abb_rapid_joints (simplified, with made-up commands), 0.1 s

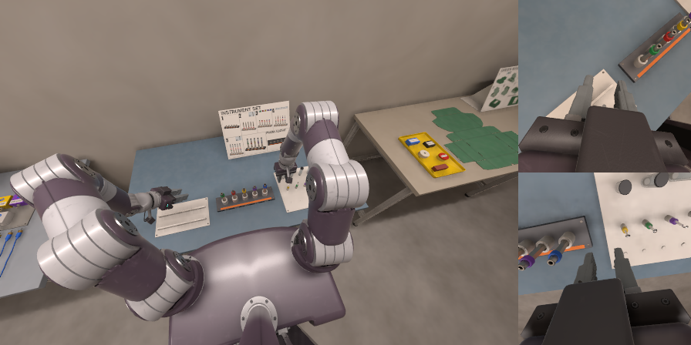R joints 7 28 43 90 1 20 -8, 417 -232 142, 0 1 -100, 0 -100 -1, 29. L joints 34 25 49 95 -96 -42 17, 421 248 179, 43 -52 -74, -76 -65 1, 34. Torso joints 856. Base. Camera 11 -15 890, 53 -12 -84, -23 -97 0
T_ROB_R: MoveAbsJ [7.1,28.1,42.7,89.8,1.1,19.5,-8.4], v10, fine, tool0;
T_ROB_R: g_MoveTo 29.5;
T_ROB_L: MoveAbsJ [33.5,25.3,49.0,94.5,-96.0,-42.4,17.2], v10, fine, tool0;
T_ROB_L: g_MoveTo 34.2;
Set_torso [855.6];
Set_base [0.0,0.0,0.0];

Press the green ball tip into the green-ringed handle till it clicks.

T_ROB_R: MoveAbsJ [14.7,32.5,42.5,86.3,-0.4,18.6,-14.5], v400, fine, tool0;
T_ROB_L: MoveAbsJ [33.6,25.2,49.1,94.6,-95.9,-42.4,17.1], v10, fine, tool0;
Set_base [0.1,-0.1,0.0];
